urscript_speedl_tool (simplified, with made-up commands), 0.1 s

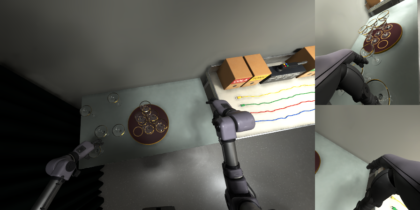R 305 672 221, -1 100 0, -5 0 100, 96, tips 15 -12 123, 26 105 125, 5 106 125, -11 40 66, -27 38 59. L -405 855 20, 0 100 0, -57 0 -82, 96, tips 15 12 123, 26 -105 124, 5 -106 125, -11 -40 66, -27 -37 60. Base. Head -3 69. Camera 1011, 0 93 36, 100 0 0

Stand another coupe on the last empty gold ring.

right: speedl(in_tool([0.000, 0.000, 0.000, 0.00, 0.00, 0.00]), a=5)
right: rq_move(0)
right: set_thumb([0.000, 0.000, 0.000])
right: set_index([0.000, 0.000, 0.000])
right: set_middle([0.000, 0.000, 0.000])
right: set_ring([0.000, 0.000, 0.000])
right: set_little([0.000, 0.000, 0.000])
left: speedl(in_tool([0.000, 0.000, 0.000, 0.00, 0.00, 0.00]), a=5)
left: rq_move(0)
left: set_thumb([0.000, 0.000, 0.000])
left: set_index([0.000, 0.000, 0.000])
left: set_middle([0.000, 0.000, 0.000])
left: set_ring([0.000, 0.000, 0.000])
left: set_little([0.000, 0.000, 0.000])
set_base([-0.039, 0.045, -0.60])
set_head([0.00, 0.00])
